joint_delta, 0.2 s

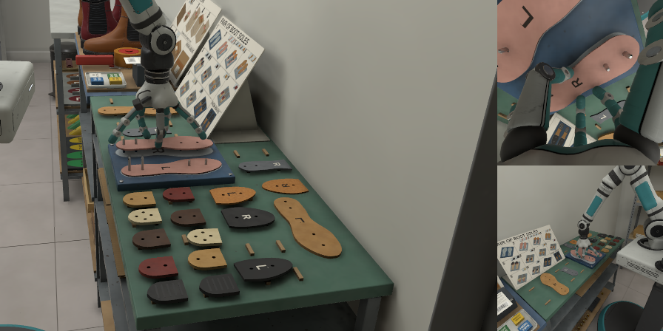R joints -23 26 124 0 30 -74, 455 164 54, 0 0 -100, -12 99 0, 46, tips 0 -30 148, 112 -36 129, 18 25 147, -17 26 147, -111 -36 129. Torso joints 719. Base. Camera 393 -1233 641, 19 89 -42, 98 -18 8

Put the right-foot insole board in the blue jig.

R500506500500494500485t500520491i500500501m496487494r505482492l499500499 B500500500
